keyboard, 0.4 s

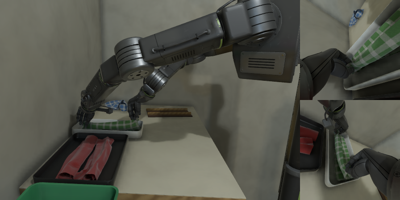R -59 293 882, -3 100 4, -76 -5 65, 0, tips 14 37 103, 17 48 106, 3 44 104, -11 41 103, -23 42 92. L -270 334 893, -31 95 9, 23 17 -96, 0, tips 14 -38 102, 18 -49 105, 4 -47 104, -11 -45 102, -23 -47 92. Base. Camera 373, 1 24 97, 100 -2 0

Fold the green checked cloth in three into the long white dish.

R> f4 s3 L> f1 s4 e1 l1
